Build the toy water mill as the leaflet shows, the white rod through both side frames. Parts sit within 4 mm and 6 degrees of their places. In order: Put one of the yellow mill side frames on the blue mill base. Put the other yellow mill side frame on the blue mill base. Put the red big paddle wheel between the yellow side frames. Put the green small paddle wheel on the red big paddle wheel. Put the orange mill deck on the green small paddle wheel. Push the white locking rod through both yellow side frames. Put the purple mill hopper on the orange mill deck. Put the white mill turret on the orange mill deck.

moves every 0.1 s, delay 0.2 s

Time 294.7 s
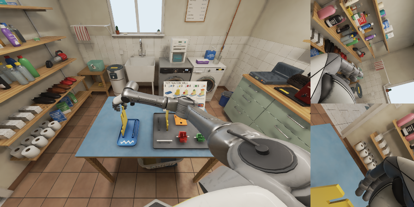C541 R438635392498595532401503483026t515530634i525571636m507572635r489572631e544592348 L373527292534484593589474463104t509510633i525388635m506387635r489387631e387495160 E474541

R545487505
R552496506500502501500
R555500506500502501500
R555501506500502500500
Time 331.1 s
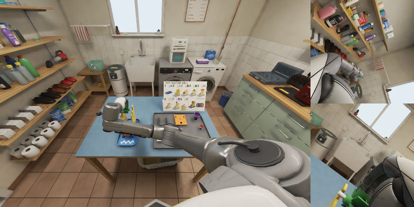C541 R444629386504592538499462592035t514524634i524574635m506575635r489578631e525620324 L373527293534484593589474463104t509510633i525388635m506387635r489387631e387495160 E474541

R502513499t499533489
R502513499t499533489
R502513500t499533489r501493498
R501513500t499533489
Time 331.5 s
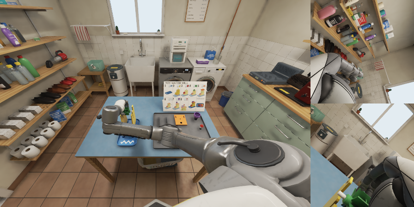C541 R444635385509592538496462592035t514524634i525574635m506575635r489578631e524620323 L373527293534484593589474463104t509510633i525388635m506387635r489387631e387495160 E474541

R501514499t499533489
R501519499t499533489r500494498e501502497
R501523499500500500500t499533489e501503497
R502523499t499533489
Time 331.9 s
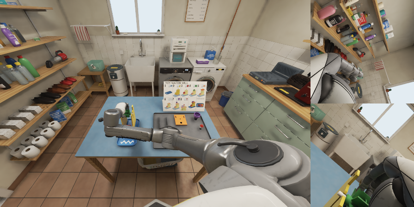C541 R444641385509592538496462592035t514524634i525574635m506575635r489578631e524622321 L373527293534484593589474463104t509510633i525388635m506387635r489387631e387495160 E474541

R502520499t499533489
R501515499t499533489r500495499
R501510499t498533489
Rt498533490
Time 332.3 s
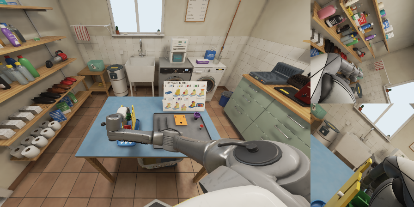C541 R444650385510592538497462592035t514524634i525574635m506575635r489578631e525624320 L373527293534484593589474463104t509510633i525388635m506387635r489387631e387495160 E474541

Rt498533490m500488496r500494499
Rt498532490
Rt498532490
Rt498525493i499489497m500491497r500496499
Rt499509498i500496499m500497499r500498500
Rt500499500i500501500m500501500r500501500
hold
Rm500501500r500501500
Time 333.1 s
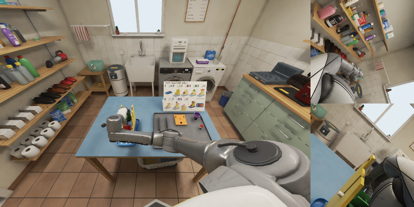C541 R444652385510592538497462592035t514523634i525575635m507576635r489578631e525625319 L373527293534484593589474463104t509510633i525388635m506387635r489387631e387495160 E474541

Rt500500499i500501500m500501500r500501500
Rt500498500i500503500m500503500r500503500
Rt499494500i500507500m500507500r500506500
Rt499493500i500509500m500508500r500507500
Rt499496500i500506500
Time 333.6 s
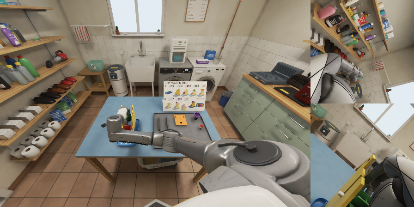C541 R444653385509592538497462592041t514521633i525577635m507578635r489581631e525625319 L373527293534484593589474463104t509510633i525388635m506387635r489387631e387495160 E474541

Rm500502500r500501500
hold
hold
Rt500501500
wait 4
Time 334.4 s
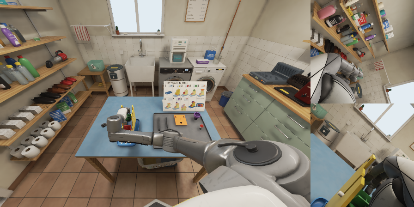C541 R444652386509592538496462592053t513516634i525585635m507586635r489587631e525625319 L373527293534484593589474463104t509510633i525388635m506387635r489387631e387495160 E474541

R502499500
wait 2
R502499499
hold
R502497499t500498500i500502500m500502500r500502500
R501489496t499495500i500506500m500505500r500505500
R501481493t499491500i500509500m500508500r500508500
R501472490t498490500i500510500m500510500r500510500
R501466488t498489500i500510500m500511500r500511500e496494505
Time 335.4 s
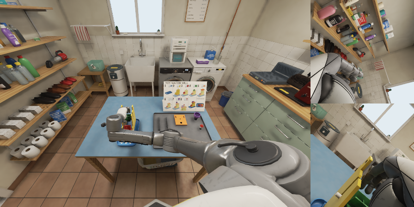C541 R444651385509592538496462592058t513514634i525588635m507588635r489589631e526625319 L373527293534484593589474463104t509510633i525388635m506387635r489387631e387495160 E474541

R501463487t498489500i500510500m500511500r500511500e495492506
R503464488t498489500i500511500m500511500r500510500e495493506
R510466489499497499500t498490499m500511500r500509500e504496507
R520471492498493499500t499493499i500507500r500507500e518499509
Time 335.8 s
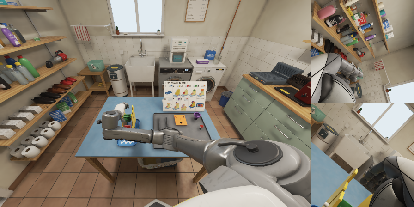C541 R444636380509592538496462592089t510499634i525603635m507603635r489604631e525623320 L373527293534484593589474463104t509510633i525388635m506387635r489387631e387495160 E474541

R535488500497488498500e540504509
R547505508496483497500r500502500e560507507
R554516512495481497500e571506505
R554519513495481497500e574501503
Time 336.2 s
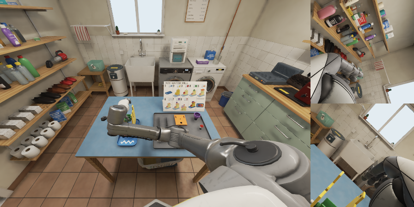C541 R454628378506593537483465592104t509490633i525612635m507612635r489613631e533623324 L373527293534484593589474463104t509510633i525388635m506387635r489387631e387495161 E474541

R553520513495481497500e574495500
R553519513495481497500e573488498
R553519513495481498500e572482496
R553519513495481498500
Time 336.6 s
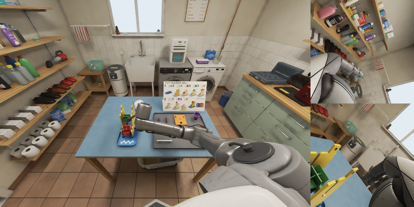C541 R472635382501595532459472587104t509490633i525612635m507612635r489613631e563624325 L373527293534484593589474463104t509510633i525388635m506387635r489387631e386495160 E474541

R554519514495481498500
R554520514494480498500
R553520514494481498500
R553519514495481497500
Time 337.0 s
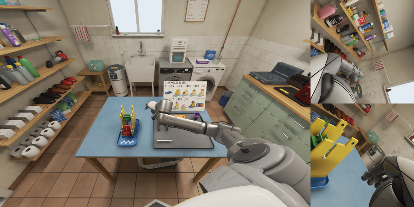C541 R497645389497597524433481571104t509490633i525612635m507612635r489613631e592615323 L373527293534484593589474463104t509510633i525388635m506387635r489387631e386495160 E474541

R553520514495481497500
R553519514494481498500
R553519514494481498500
R554518515495481497500
